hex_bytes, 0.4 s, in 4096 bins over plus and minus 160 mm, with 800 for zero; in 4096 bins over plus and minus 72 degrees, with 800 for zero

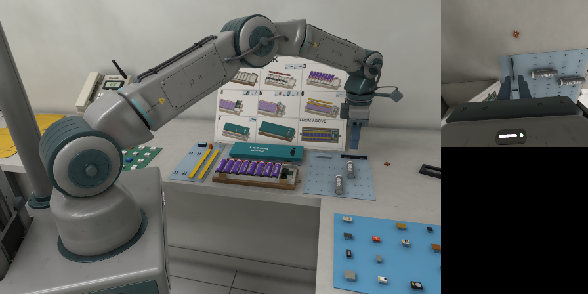R 344 447 840, -1 100 0, -29 0 -96, 16. Base. Camera 501, -4 46 89, 100 8 0

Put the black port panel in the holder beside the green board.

81B7EA892800800800DA2800800800
